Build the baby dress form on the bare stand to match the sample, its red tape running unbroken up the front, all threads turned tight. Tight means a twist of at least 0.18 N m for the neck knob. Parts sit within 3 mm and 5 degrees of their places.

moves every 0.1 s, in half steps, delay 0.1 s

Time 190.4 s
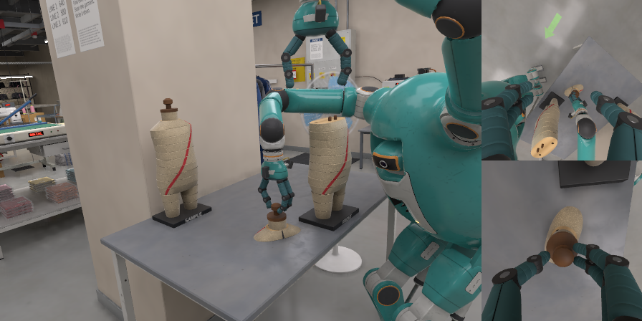C515 R519598479501600500569500427034t500474645i512525646m488525646e532523551 L536505422500600500401500516089t500554646i512448647m488447647e580482372

R500502500500384500500e499504497
R499500497500384500500
R499498497500384500500
R500500500500392500500e499502497
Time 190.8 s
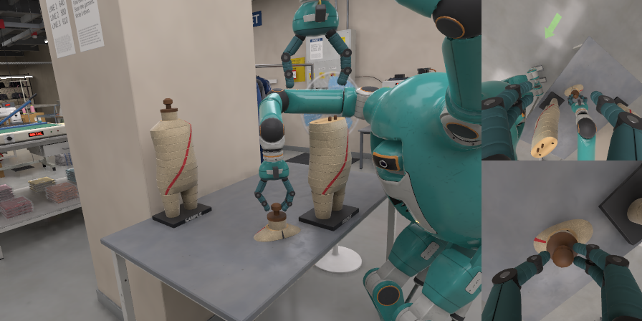C515 R519598479501600500599499515034t500474645i512525646m488525646e532524551 L536505422500600500401500516089t500554646i512448647m488447647e580482372

R500500500499432502500
hold
R500500500500496500500
hold
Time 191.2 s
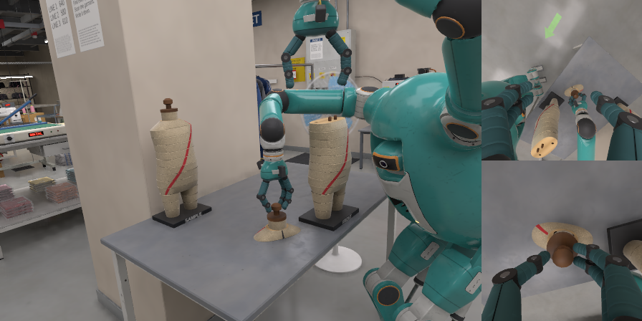C515 R519598479500600500585500553034t500474645i512525646m488525646e532524551 L536505422500600500401500516089t500554646i512448647m488447647e580482372

hold
Rt500503500i500496500m500496500
Rt500504500
Ri500496500m500495500
Rt500504500i500496500m500495500
Rt500504500i500496500m500501500
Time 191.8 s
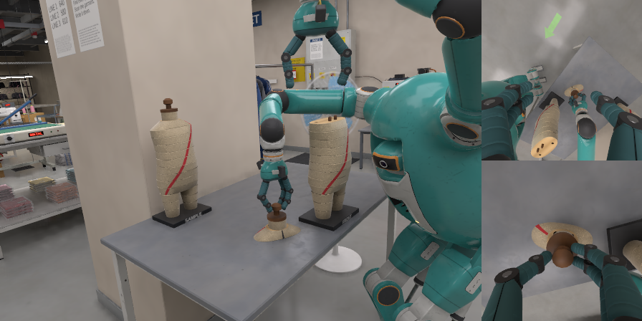C515 R519598479500600500585500553027t500477645i512521646m488522647e532524551 L537505422500600500401500516089t500554646i512448647m488447647e580482372

Rt500499500i500495500m500501500
Rt500503499i500498499m500496499
Rt500509497i500494498m500491498
R500500500500508500500
R500502500500548500500t500510497i500493498m500492498
R499504502500590500500t500511496m500491497
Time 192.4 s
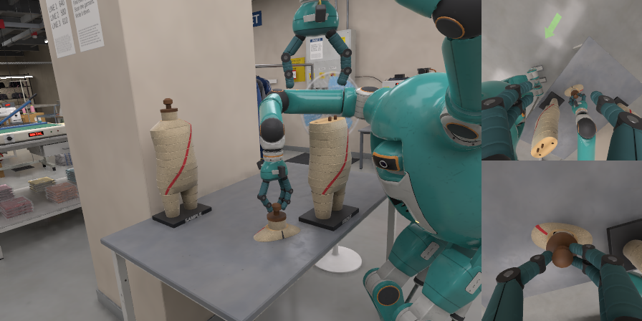C515 R519598479500600500586500551024t500479645i512519646m488521647e532524551 L536505422500600500401500516089t500554646i512448647m488447647e580482372

R501506503500610500500t500511496i500492497m500490497e500496500
R501506503500614500500t500513496i500490497m500489497
R501506503500616500500t500514495i500489496m500488496
R501506503500616500500t500515494m500487496e500498500
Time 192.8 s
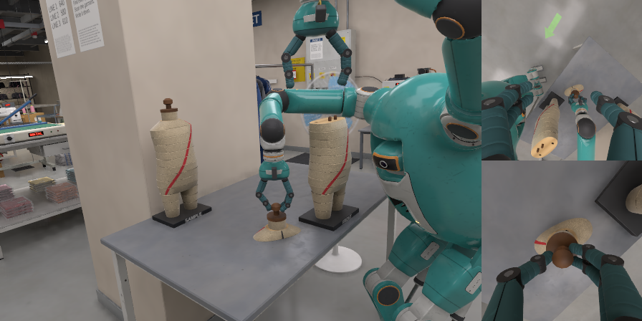C515 R519599479500600500598500480023t500479645i512519646m488520646e532524551 L537505422500600500401500516089t500554646i512448647m488447647e580482372

R501504503500616500500i500489496
R501504503500616500500
R502506501500616500500t500515495e500494496
R502504501500616500500
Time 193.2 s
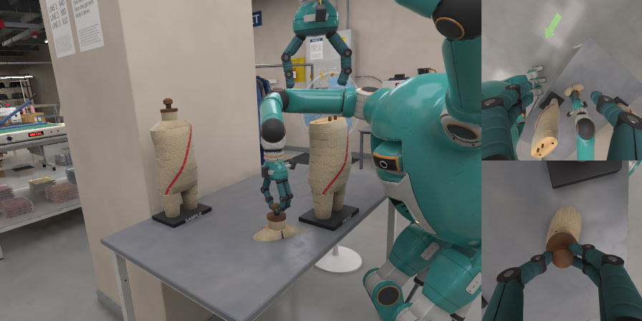C515 R519599479500600500550500413023t500480645i512519646m488520646e532524551 L537505422500600500401500516089t500554646i512448647m488447647e580482372

R502504501500616500500
R502506501501616498500e500498500
R500506500501616498500
R500504500500616500500
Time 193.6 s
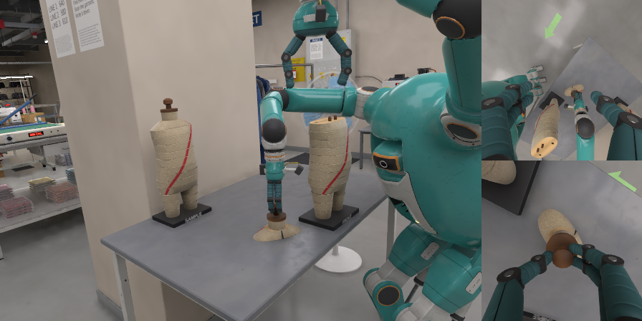C515 R520599479500600500467500406023t500480645i512519646m488520646e532522551 L537505422500600500401500516089t500554646i512448647m488447647e580482372

R502504501500616500500e500494496
R500506500500616500500
R500506500500616500500
R500506500500616500500e500494496
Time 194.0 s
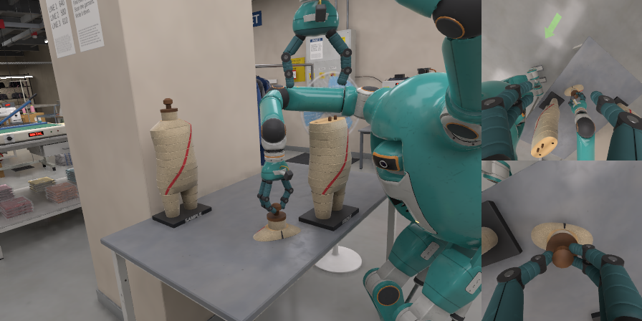C515 R520599479500600501407500463023t500480645i512519646m488520646e532521550 L537505422500600500401500516089t500554646i512448647m488447647e580482372

R500506500500616500500
R500506500500614500500
R500506500500614500500e501492498
R500506500500616500500
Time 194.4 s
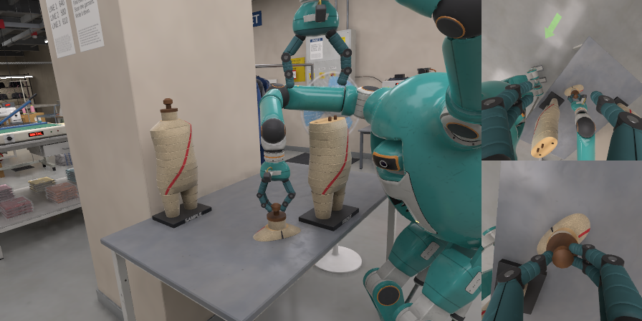C515 R519599479500600501411500545023t500480645i512519646m488520646e532520549 L537505422500600500401500516089t500554646i512448647m488447647e580482372

R500506500500616500500
R499506502498608499500
R502506501498570499500e500498500
R502506501
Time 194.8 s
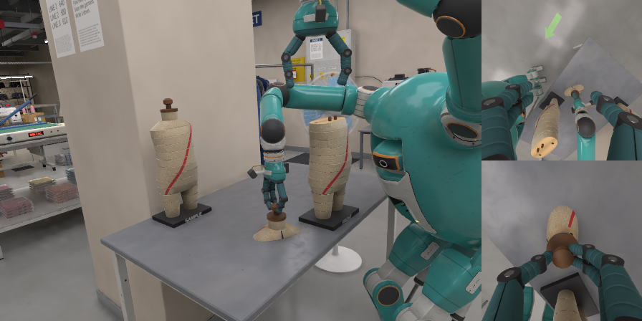C515 R519599479500600500473500596023t500480645i512519646m488520646e532519549 L537505422500600500401500516089t500554646i512448647m488447647e580482372

hold
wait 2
R502502501500500500500t500508497i500494498m500493498
R500500500t500501500i500499500m500499500
Rt500499500i500502500m500502500
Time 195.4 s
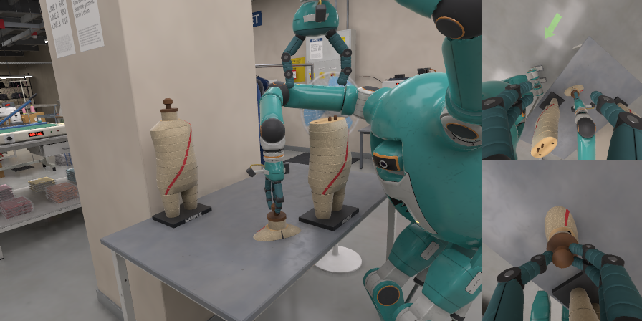C515 R519599479500600500485500599023t500479645i512519646m488521646e532518549 L537505422500600500401500516089t500554646i512448647m488447647e580482372

Rt500498500i500503500m500503500
Rt500497500i500504500m500503500
R500502500500492500500
R502500501502452501500t500498500m500502500
R502498501502410501500t500498500i500502500e500502500
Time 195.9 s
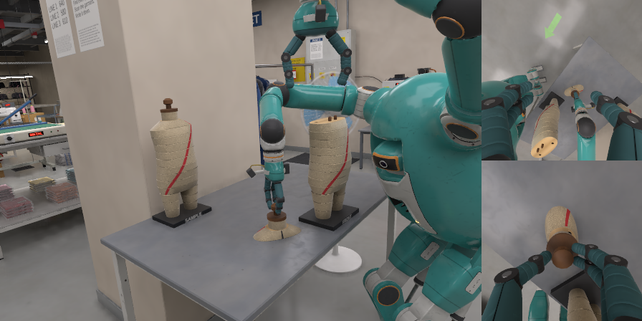C515 R519599479500600500479500598031t500476645i512523646m488524647e532518549 L536505422500600500401500516089t500554646i512448647m488447647e580482372

R502498501500390500500
R502500501500386500500
R501500503500384500500t500499500e499506502
R501500503500384500500
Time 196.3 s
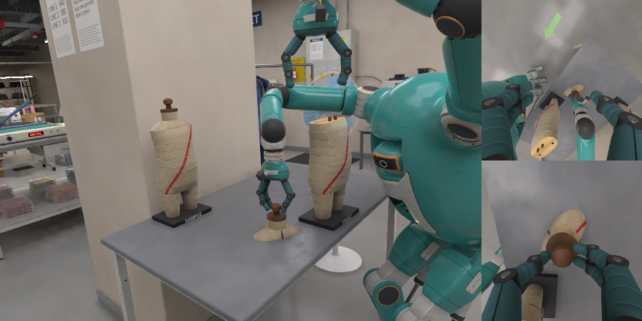C515 R520599479500600500415500552034t500474645i512525646m488525647e532520550 L536505422500600500401500516089t500554646i512448647m488447647e580482372

R500500500500384500500
R500500500502386501500e499506497
R500500500502384501500
R501500503501384498500
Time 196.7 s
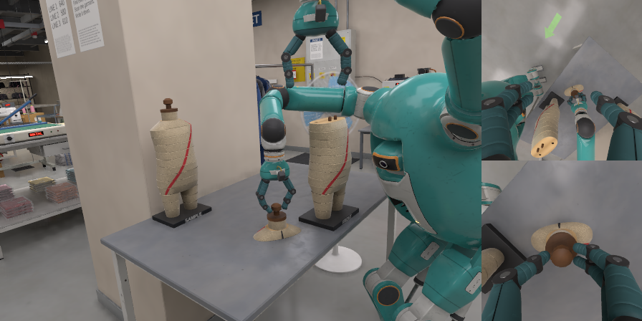C515 R519598479500600500404500470034t500473645i512525646m488525647e532521550 L537505422500600500401500516089t500554646i512448647m488447647e580482372

R501502503501384498500e500506504
R497500501500384500500
R498500499500384500500
R498500499500386500500e500502500
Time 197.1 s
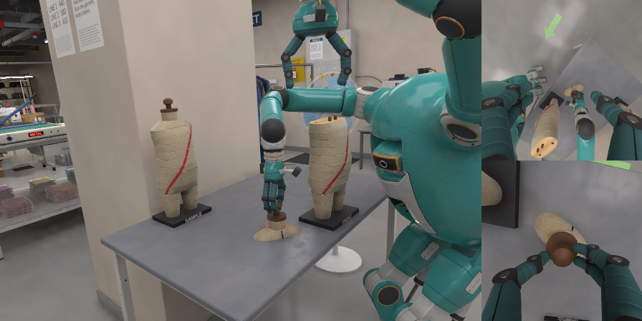C515 R519599479500600500460500408034t500473645i512525646m488525647e532522551 L536505422500600500401500516089t500554646i512448647m488447647e580482372

R499500502500386500500
R499500502500384500500
R500502500502384501500e499502497
R498500499502384501500
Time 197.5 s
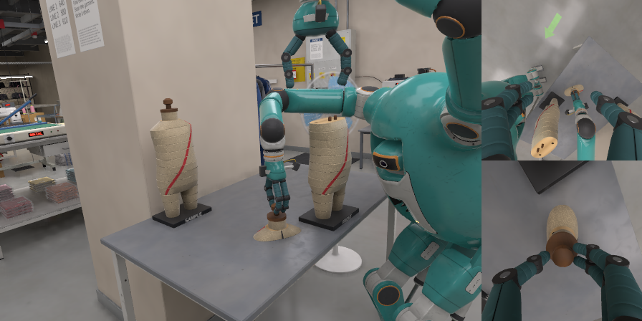C515 R519599480500600500542500409034t500473645i512525646m488525647e532524551 L536505422500600500401500516089t500554646i512448647m488447647e580482372

R499498497500384500500
R500500500501384498500
R498500499500384500500e499502497
R499500497500384500500
